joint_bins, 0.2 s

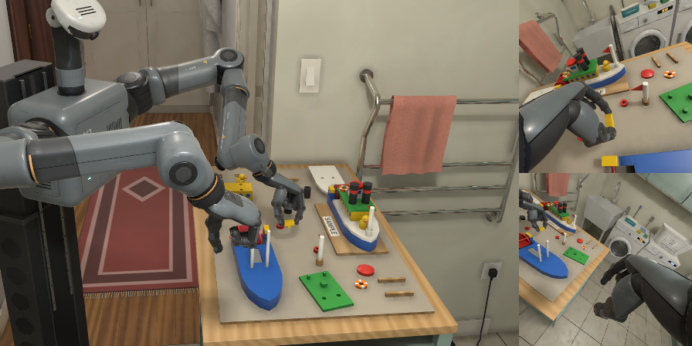R joints 85 94 -70 104 116 -61 -1, 582 -294 1151, -11 10 -99, 84 54 -4, 22, tips 17 20 123, 26 73 125, 6 44 75, -13 40 66. L joints 90 68 -104 125 49 -72 138, 575 157 962, 14 -21 -97, -71 -70 5, 13, tips 17 -25 123, 25 -64 125, 6 -45 65, -13 -41 58. Torso joints 666. Base. Camera 881 -1123 1711, -27 87 -42, 95 31 4

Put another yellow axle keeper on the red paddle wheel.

128 128 128 127 128 128 127 58 128 128 128 128 128 128 128 128 128 128 128 128 126 138 127 133 119 147 103 0 128 128 128 128 128 128 128 128 128 128 128 128 128 128 128 128
